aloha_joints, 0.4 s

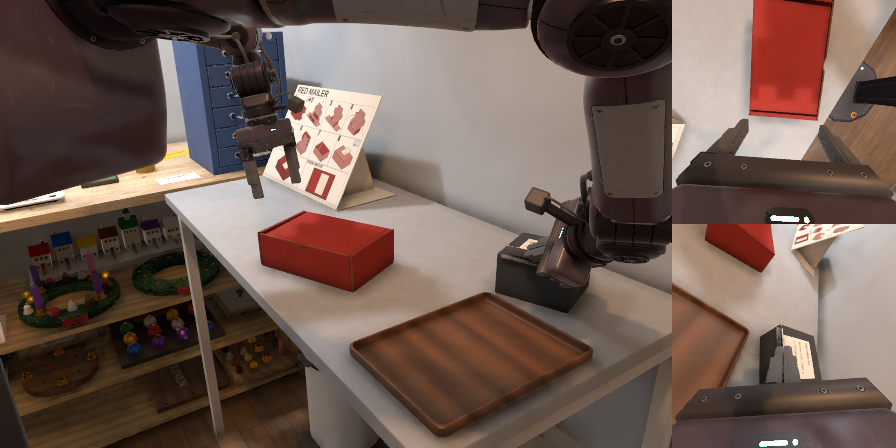R joints 77 74 -124 79 11 35 15, 550 -383 100, 58 63 -52, 70 -6 71, 0. L joints 91 33 -104 88 -68 8 55, 525 110 147, 0 -19 -98, -100 1 0, 100. Torso joints 871. Base. Camera -201 -569 441, 75 56 -36, 58 -81 -5
[1.590, 0.580, -1.809, 1.530, -1.185, 0.132, 0.956, 0.91, 1.350, 1.294, -2.167, 1.380, 0.187, 0.618, 0.262, 0.00, 0.871, 0.000, 0.000, 0.000]

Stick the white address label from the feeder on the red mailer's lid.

[1.687, 0.409, -1.932, 1.443, -1.167, 0.193, 0.481, 0.55, 1.573, 1.457, -2.148, 1.562, -0.102, 0.600, 0.168, 0.00, 0.872, 0.000, 0.000, 0.000]
